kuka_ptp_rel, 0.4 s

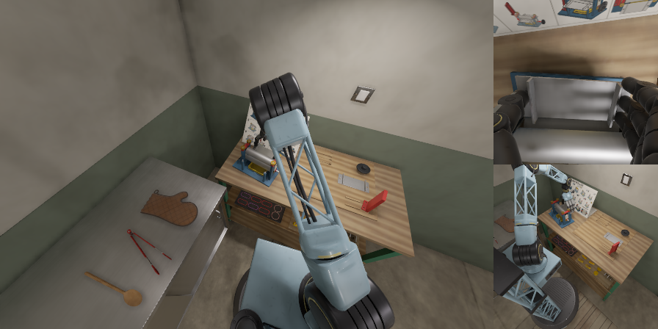R joints -41 52 -28 85 30 51 110, 758 324 992, -2 1 -100, -30 -96 0, 134, tips 0 -82 176, 30 75 178, 0 75 178, -30 75 178. Torso joints 623. Base. Head 17 52. Camera 13 249 1766, 59 17 -79, 29 -96 1

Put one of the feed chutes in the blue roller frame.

PTP_REL {A1 2.77, A2 -2.84, A3 -0.53, A4 1.27, A5 -1.42, A6 1.32, A7 -3.77}
GRIP(145.5)
SET_thumb({thumb_x 0.0, thumb_y -6.5, thumb_z -0.6})
SET_index({index_x 0.0, index_y 8.7, index_z -0.1})
SET_middle({middle_x 0.0, middle_y 8.7, middle_z -0.1})
SET_ring({ring_x 0.0, ring_y 8.6, ring_z 0.0})
